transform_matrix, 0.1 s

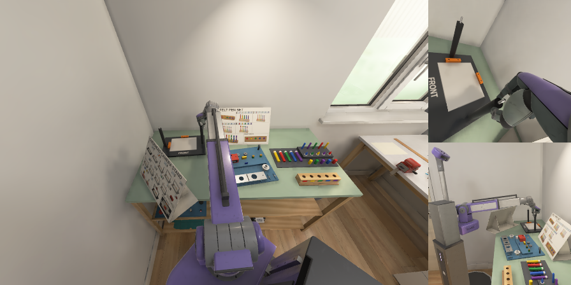R 646 -471 1023, 0 0 -100, 99 -16 0, 2, tips 15 32 121, 16 66 122, 7 33 70, -8 29 65, -17 31 57. Base. Head -49 44. Camera 10 107 1667, 48 -54 -69, -75 -66 0
matrix: 0.163 0.987 0.000 0.646 0.987 -0.163 -0.002 -0.471 -0.002 0.001 -1.000 1.023; gripper: 0.002; thumb: 0.015 0.032 0.121; index: 0.016 0.066 0.122; middle: 0.007 0.033 0.070; ring: -0.008 0.029 0.065; little: -0.017 0.031 0.057
base: 0.000 0.000 0.000
head: -0.847 0.759

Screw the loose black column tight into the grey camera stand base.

matrix: 0.163 0.987 0.001 0.647 0.987 -0.163 -0.002 -0.471 -0.002 0.001 -1.000 1.024; gripper: 0.009; thumb: 0.013 0.027 0.121; index: 0.017 0.071 0.122; middle: 0.007 0.034 0.074; ring: -0.008 0.029 0.069; little: -0.017 0.031 0.060
